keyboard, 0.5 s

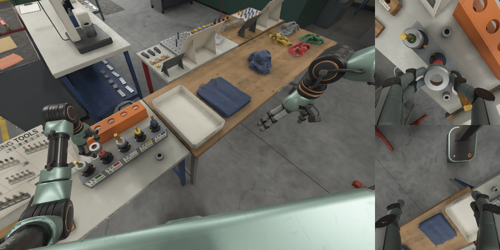R 337 455 326, 0 100 0, -99 0 -16, 126, tips 0 -75 146, 12 74 147, -12 74 147. L -421 642 325, 0 100 -1, 7 1 100, 41, tips 0 29 145, 12 -29 147, -12 -29 146. Base. Camera 875, 0 82 57, 100 0 0

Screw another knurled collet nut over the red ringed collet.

L> a1 f8 w1 q2 x15
